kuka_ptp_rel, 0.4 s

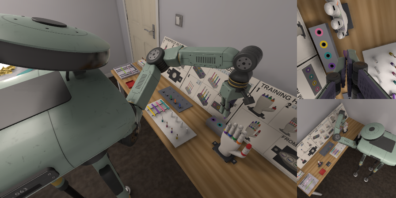R joints -29 116 71 100 60 103 34, 620 -204 239, 0 1 -100, -92 38 0, 1. Torso joints 604. Base. Camera 123 -382 723, 40 63 -67, 81 -58 -7

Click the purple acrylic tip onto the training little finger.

PTP_REL {A1 3.80, A2 0.16, A3 0.73, A4 -1.07, A5 0.25, A6 -0.15, A7 -2.52}
GRIP(0.0)
